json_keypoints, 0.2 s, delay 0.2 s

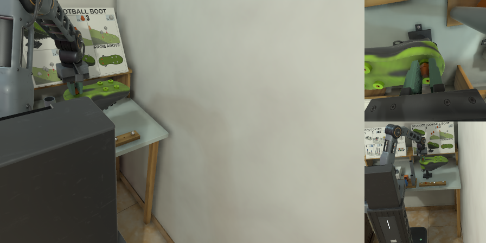R 401 -266 214, 0 -1 -100, -3 100 -1, 16. Base. Camera -442 12 689, 57 -60 -57, -65 -75 14
{"arm": {"points": [401.0, -265.2, 333.9, 401.6, -284.1, 214.0, 400.6, -248.0, 213.8]}, "base": [0.0, 0.0, 0.000]}

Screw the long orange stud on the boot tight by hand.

{"arm": {"points": [400.5, -264.9, 333.7, 390.9, -289.4, 213.8, 411.1, -242.5, 213.5]}}
